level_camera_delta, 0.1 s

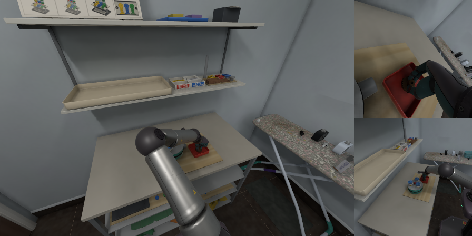R 160 702 639, 0 100 0, 68 0 74, 14, tips 15 32 124, 23 61 126, 6 60 125, -10 43 56, -22 42 51. Base. Camera 740, 0 57 82, 100 0 0

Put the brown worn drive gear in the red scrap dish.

R500500500500500500507t500496500i500505500m500505500r499500500l501499501
